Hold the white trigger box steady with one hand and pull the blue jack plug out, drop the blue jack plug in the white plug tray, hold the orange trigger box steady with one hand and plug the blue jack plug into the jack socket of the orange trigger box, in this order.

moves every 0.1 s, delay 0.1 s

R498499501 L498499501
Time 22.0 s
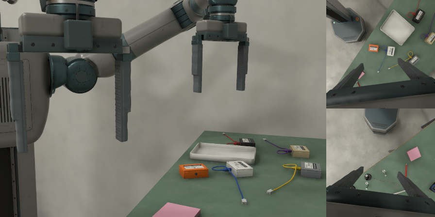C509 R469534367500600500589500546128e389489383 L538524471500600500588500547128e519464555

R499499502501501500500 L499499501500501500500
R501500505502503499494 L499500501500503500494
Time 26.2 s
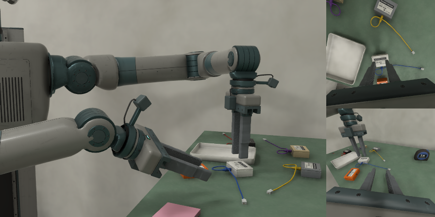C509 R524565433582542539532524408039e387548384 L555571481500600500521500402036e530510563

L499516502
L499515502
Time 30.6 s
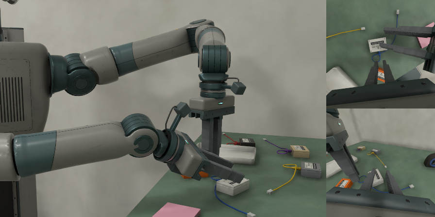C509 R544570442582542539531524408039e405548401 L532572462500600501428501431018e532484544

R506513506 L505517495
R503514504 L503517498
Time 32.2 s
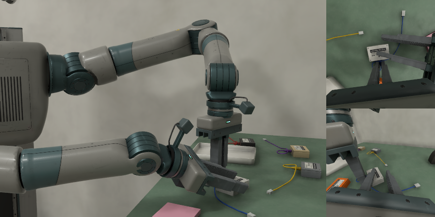C509 R547576444583538541532527409040e407554406 L536582458500600500428500430008e533486538

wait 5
L499499501
L498499501
L496500503
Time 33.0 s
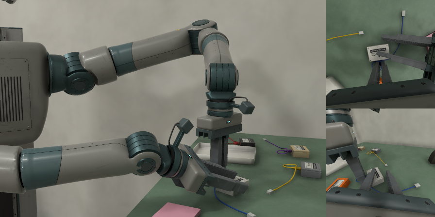C509 R547576444583538541532527409040e407554406 L536582458500600500429500430008e533486538

L494499505
L492499508
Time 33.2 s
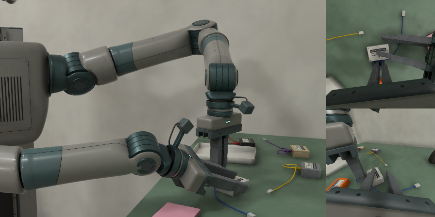C509 R547576444583538541532527409040e407554406 L536582458501600500429501430008e533486538

L491499509
L491499508
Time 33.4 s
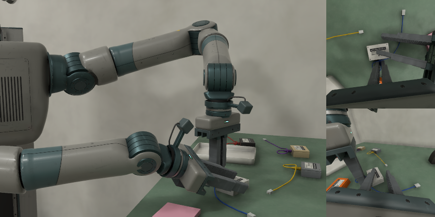C509 R547576444583538541532527409040e407554406 L535582460501600500429500430008e533487540

L494500506
L496500504
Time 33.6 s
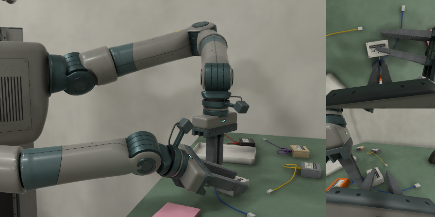C509 R547576444583538541532526409040e407554406 L533582461500600500428500430008e533487541

L497500503
hold
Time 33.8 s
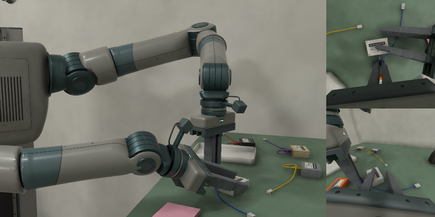C509 R547576444583538541532526409040e407554406 L533582462500600500428500430008e533487542

hold
L500500501
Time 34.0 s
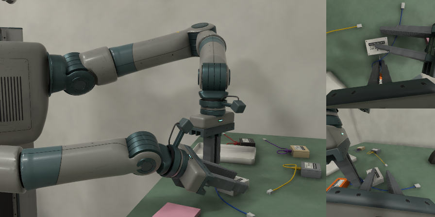C509 R547576444583538541532526409040e407554406 L532582462500600500428500430008e533488542

hold
hold
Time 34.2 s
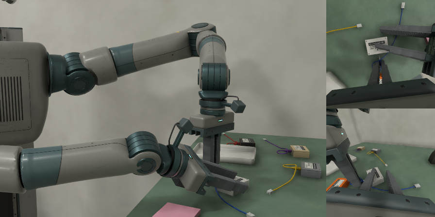C509 R547576444583538541532527409040e407554406 L532582462500600500428500430008e533488542

hold
hold
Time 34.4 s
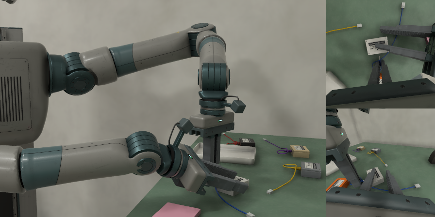C509 R547576444583538541532527409040e407554406 L532582462500600500428500430008e533488542

L501501500
L502501499
hold
